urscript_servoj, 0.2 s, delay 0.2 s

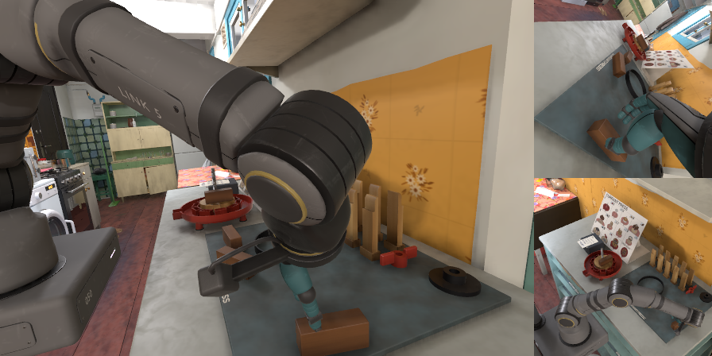R joints 45 47 2 73 36 76 -141, 466 -245 73, 20 -4 -98, 18 98 0, 37, tips 13 15 105, 18 64 105, 4 64 106. Torso joints 562. Base. Camera 353 -484 282, 29 93 -20, 95 -31 -8
servoj([0.7875, 0.8185, 0.0415, 1.2801, 0.6250, 1.3331, -2.4571])
rq_move(138)
set_thumb([0.013, 0.015, 0.105])
set_index([0.018, 0.064, 0.105])
set_middle([0.004, 0.064, 0.106])
set_torso([0.562])
set_base([0.000, 0.000, 0.0000])

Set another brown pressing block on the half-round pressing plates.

servoj([0.7926, 0.8815, 0.0481, 1.2857, 0.6281, 1.2768, -2.4974])
set_thumb([0.013, 0.014, 0.105])
set_base([0.000, 0.000, -0.0002])
